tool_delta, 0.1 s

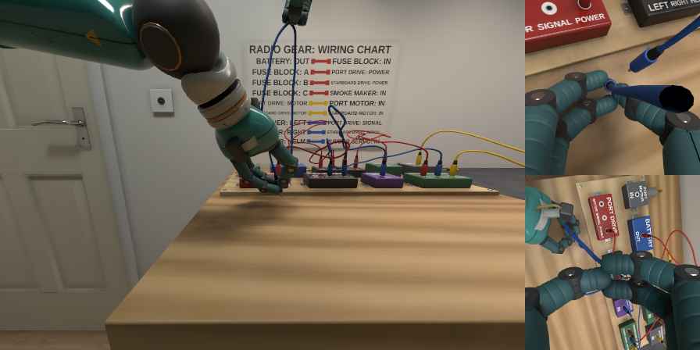R 47 -167 316, -16 91 39, 15 -36 92, 0, tips 0 -10 129, 12 0 130, -12 -2 129. L 26 83 307, 44 74 51, 88 -24 -41, 0, tips 0 8 144, 12 -12 147, -12 -2 144. Base. Head 0 13. Camera 125, 0 22 98, 100 0 0

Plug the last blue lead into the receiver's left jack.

R478504476500500514501t500502499i500497499m500499499 L521509475501498501500t500492497i500512495m500502499 B500500500
